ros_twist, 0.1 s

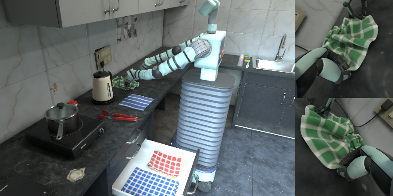R 631 -55 831, 4 3 -100, 82 57 4, 1, tips 14 35 103, 17 48 104, 4 48 104. L 611 147 831, 4 -3 -100, -82 57 -5, 4, tips 13 -32 103, 18 -47 104, 4 -50 104. Base. Camera -236 1621 1597, 37 -82 -45, -91 -42 2

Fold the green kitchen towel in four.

right_twist: {linear: {x: 0.000, y: 0.000, z: 0.000}, angular: {x: 0.00, y: 0.00, z: 0.00}}
right_gripper: {position: 0.000}
right_thumb: {thumb_x: 0.000, thumb_y: 0.049, thumb_z: -0.018}
right_index: {index_x: 0.000, index_y: -0.029, index_z: -0.008}
right_middle: {middle_x: 0.000, middle_y: -0.017, middle_z: -0.006}
left_twist: {linear: {x: 0.000, y: -0.007, z: 0.010}, angular: {x: 0.00, y: 0.00, z: 0.00}}
left_gripper: {position: 0.000}
left_thumb: {thumb_x: 0.001, thumb_y: -0.057, thumb_z: -0.033}
left_index: {index_x: 0.001, index_y: 0.031, index_z: -0.017}
left_middle: {middle_x: 0.000, middle_y: 0.026, middle_z: -0.011}
cmd_vel: {linear: {x: 0.000, y: 0.000}, angular: {z: 0.00}}
